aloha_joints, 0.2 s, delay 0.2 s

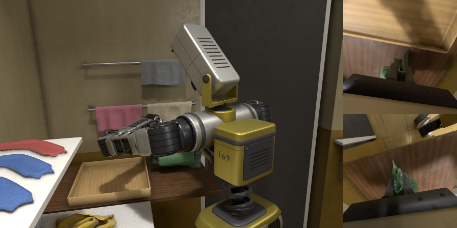R joints 77 54 -88 125 77 -77 7, 366 -155 70, 8 15 -98, -90 43 -1, 15. L joints 73 18 -78 88 72 -95 -49, 460 34 70, 2 -1 -100, 90 -44 2, 12. Torso joints 411. Base. Camera -545 582 571, 82 -53 -23, -55 -83 -3
[1.272, 0.306, -1.353, 1.530, 1.264, -1.665, -0.847, 0.11, 1.350, 0.942, -1.543, 2.177, 1.349, -1.350, 0.115, 0.14, 0.411, 0.000, 0.000, 0.000]

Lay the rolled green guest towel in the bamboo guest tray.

[1.317, 0.351, -1.315, 1.512, 1.305, -1.707, -0.910, 0.09, 1.403, 0.840, -1.501, 2.108, 1.414, -1.411, 0.140, 0.11, 0.411, 0.000, 0.000, 0.000]
